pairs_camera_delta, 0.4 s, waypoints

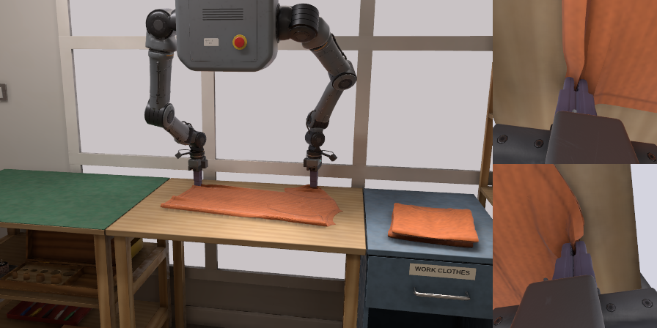R 299 88 2324, 1 96 27, 33 -26 91, 5. L -220 89 2386, 1 96 27, -33 26 -91, 4. Base. Camera 1478, 0 -97 -24

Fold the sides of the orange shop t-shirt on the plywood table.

R: position x=-8 y=-29 z=-31 rotation rx=+2.9 ry=+0.2 rz=-1.0 grip=+2 | L: position x=-3 y=-8 z=-10 rotation rx=+2.7 ry=+0.2 rz=-0.9 grip=-4 | base forward=+0 left=+0 turn_left=+0.0
